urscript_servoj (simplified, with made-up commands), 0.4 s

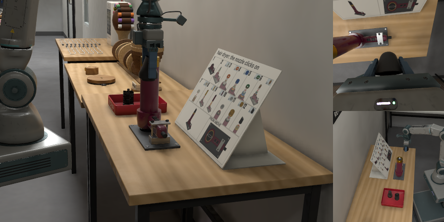R joints 24 3 -22 109 1 69 -25, 336 -280 235, -1 0 -100, -36 -93 1, 58. Torso joints 423. Base. Camera -388 -1275 471, 60 75 -27, 79 -62 3
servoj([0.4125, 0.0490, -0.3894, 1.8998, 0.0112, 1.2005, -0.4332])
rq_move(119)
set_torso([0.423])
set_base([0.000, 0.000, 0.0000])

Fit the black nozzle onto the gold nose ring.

servoj([0.2886, 0.0184, -0.2796, 1.7924, 0.0013, 1.3394, -0.1972])
rq_move(143)
set_base([0.000, 0.000, 0.0002])
